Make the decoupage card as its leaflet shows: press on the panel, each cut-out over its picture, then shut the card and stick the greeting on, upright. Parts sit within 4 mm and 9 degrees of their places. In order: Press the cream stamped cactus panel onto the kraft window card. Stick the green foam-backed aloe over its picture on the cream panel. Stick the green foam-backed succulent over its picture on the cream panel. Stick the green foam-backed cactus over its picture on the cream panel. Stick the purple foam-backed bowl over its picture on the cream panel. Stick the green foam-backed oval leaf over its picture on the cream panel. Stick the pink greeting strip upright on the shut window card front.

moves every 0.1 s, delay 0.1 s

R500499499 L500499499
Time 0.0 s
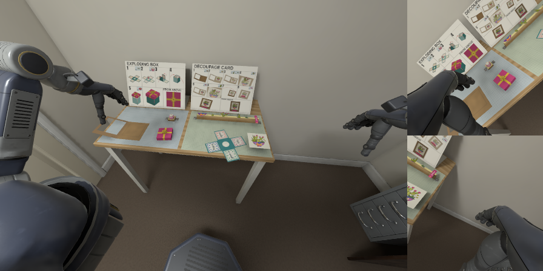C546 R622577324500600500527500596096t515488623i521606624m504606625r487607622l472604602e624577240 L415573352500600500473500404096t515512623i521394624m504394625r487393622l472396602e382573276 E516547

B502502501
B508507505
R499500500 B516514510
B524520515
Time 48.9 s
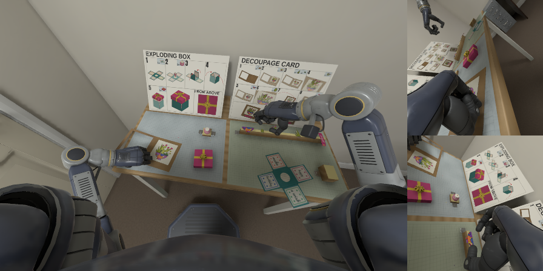C555 R556596325500600506427496568016t517525606i517569608m506543574r490540566l478539560e615591257 L437637309524592531404527496000t521456580i517452624m506456574r490460566l478462560e428625233 E500556

R505506490497500500500e503497489 Li499498501
R504505492498500500500e502498491
R503504494498500500500e502498494 Li500499500
R502501496
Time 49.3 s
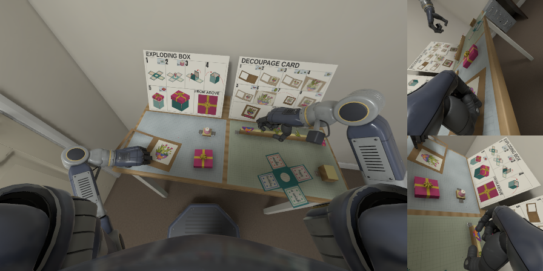C555 R559599321500600501427499569016t517525606i517569608m506543574r490540566l478539560e617590251 L437637309524592531404527496000t521456580i517451625m506456574r490460566l478462560e428625233 E500556

R501500498 Li500501500
hold
Li500503499
Li500502499
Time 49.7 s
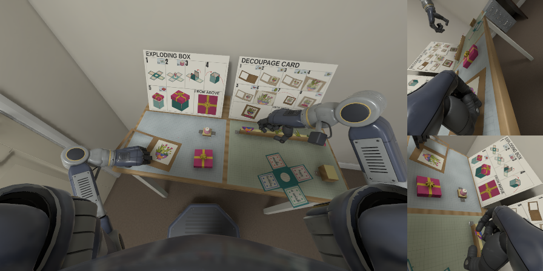C555 R559600320500600500427500569016t517525606i517569608m506543574r490540566l478539560e617589251 L437637309524592531404527496000t521456580i517451625m506456574r490460566l478462560e428625233 E500556

hold
Li500501500
Li500499500
R497499499
Li500501500
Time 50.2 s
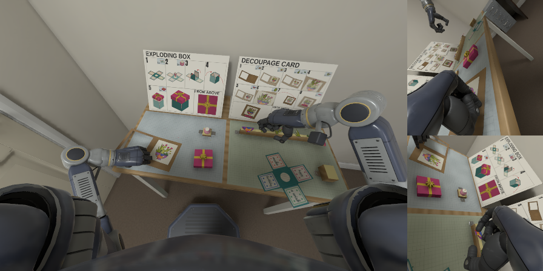C555 R559600320500600500427500569016t517525606i517569608m506543574r490540566l478539560e617589251 L437637309524592531404527496000t521456580i517452625m506456574r490460566l478462560e428625233 E500556

Li499498501
hold
Li500503499
R501500499
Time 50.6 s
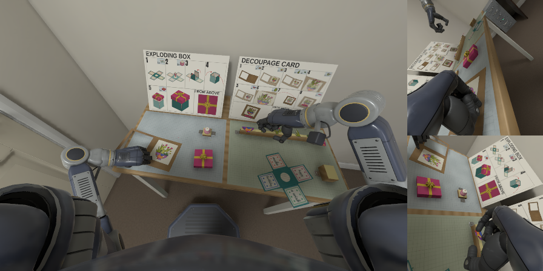C555 R559600320500600500427500569016t517525606i517569608m506543574r490540566l478539560e617589251 L437637309524592531404527496000t521456580i517451625m506456574r490460566l478462560e428625233 E500556

R505502501500498500500
R511504503500494500500
R520508507500489500500
R528511511500485500500
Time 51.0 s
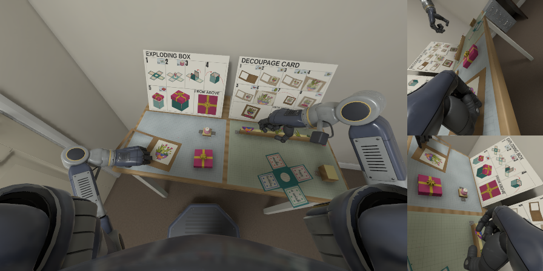C555 R561601321500600500424500565016t517525606i517569608m506543574r490540566l478539560e616590250 L437637309524592531404527496000t521456580i517452625m506456574r490460566l478462560e428625233 E500556

R532513513500483500500
R534514514500482499500e503493508
R535514514500481499500e504490512
R535514513500481499500e503489516 Li500502499
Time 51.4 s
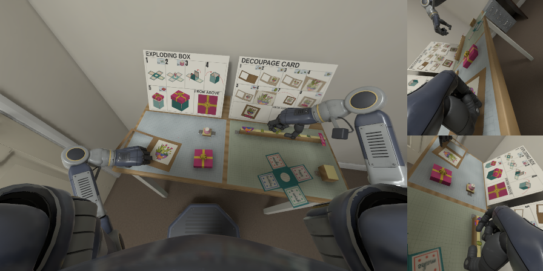C555 R575607327500600500411500545016t517525606i517569608m506543574r490540566l478539560e617589252 L437637309524592531404527496000t521456580i517452625m506456574r490460566l478462560e428625233 E500556

R534514514500481500500e502489519
R535514514501481500500e502487522
R535514514501482499500e501486525 Li501504499
R535514514500482499500e499484528 Li500503499
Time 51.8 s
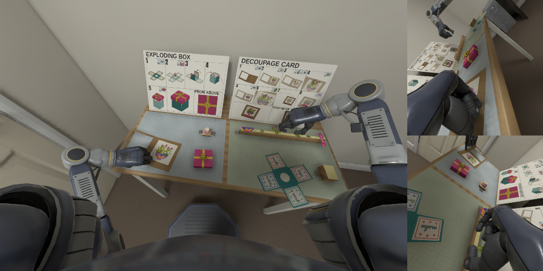C555 R593614334499600500401499514016t517525606i517569608m506543574r490540566l478539560e618583263 L437637309524592531404527496000t521456580i517452624m506456574r490460566l478462560e428625233 E500556

R533514513500484499500e498483529 Li501504499
R531515513500487499500e495484527 Li500502499
R527516511500492499500
R523515509 Li500501499
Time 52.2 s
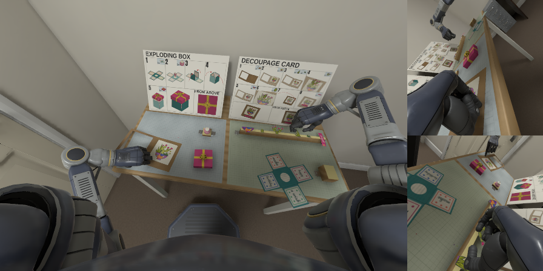C556 R606620340499600499400499493016t517525606i517569608m506543574r490540566l478539560e616577273 L437637309524592531404527496000t521456580i517453624m506456574r490460566l478462560e428625233 E500556

R517511506501499499500
R510507503
R504503501
hold
